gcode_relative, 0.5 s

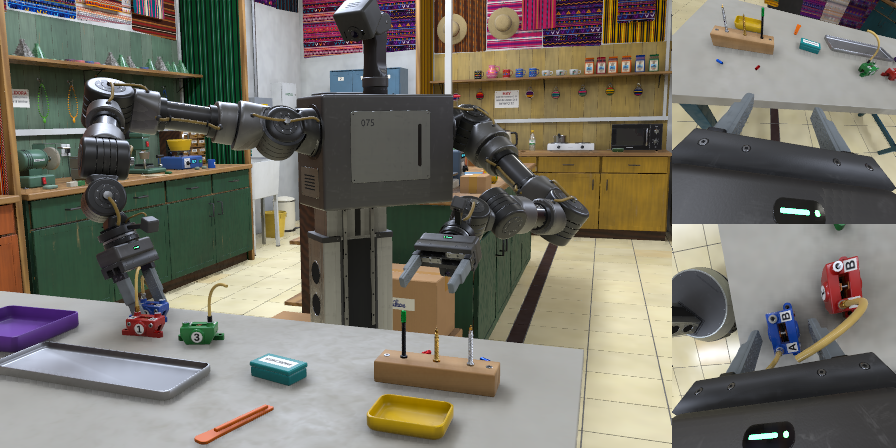R 343 -610 24, 25 30 -92, 77 -64 0, 66. L 580 -167 69, 53 -75 -40, -82 -57 0, 80. Camera 1556 -756 347, -91 39 -15, 40 92 -2

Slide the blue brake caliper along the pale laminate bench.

T1 G91 G1 X0.6 Y0.9 Z-2.4 A0.0 B0.0 C0.0 S25.6
